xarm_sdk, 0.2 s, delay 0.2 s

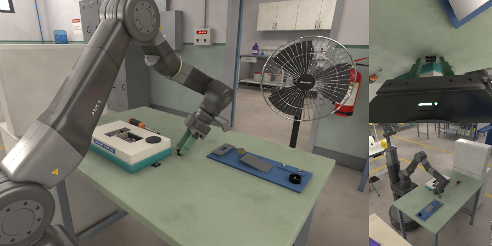R 557 44 22, -46 34 -82, -60 -80 0, 46. Base. Camera 20 -451 371, 70 63 -33, 67 -74 1
arm.set_servo_cartesian([556.6, 43.5, 21.6, 179.9, 34.9, -37.1])
arm.set_gripper_position(359)
base.move(0.0, 0.0, 0.0)

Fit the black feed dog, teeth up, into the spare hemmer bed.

arm.set_servo_cartesian([556.7, 43.4, 16.6, 179.6, 35.1, -37.2])
base.move(0.1, 0.0, 0.0)
